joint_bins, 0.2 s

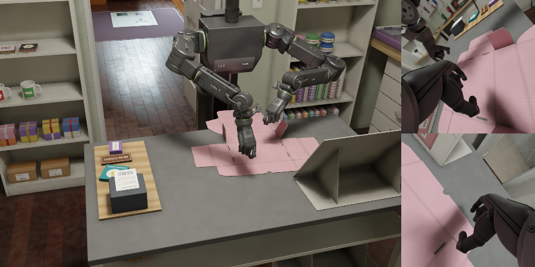R joints 100 23 -119 76 92 -55 47, 604 -104 86, -32 -4 -95, 94 13 -32, 31, tips 13 9 91, 13 69 91, 5 37 63, -8 34 55, -18 33 50. L joints 60 49 -71 122 65 -57 10, 442 64 97, 2 -4 -100, -49 87 -5, 25, tips 13 -13 91, 13 -64 92, 5 -36 62, -8 -34 55, -18 -33 50. Torso joints 750. Base. Camera 1840 -616 975, -82 22 -52, 25 97 1

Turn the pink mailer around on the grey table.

111 114 135 88 143 119 98 100 128 128 128 128 128 128 128 128 128 128 128 128 128 128 128 121 155 131 131 173 139 61 57 128 127 128 128 128 128 128 128 128 128 128 128 128 128 128 128 128 128 128
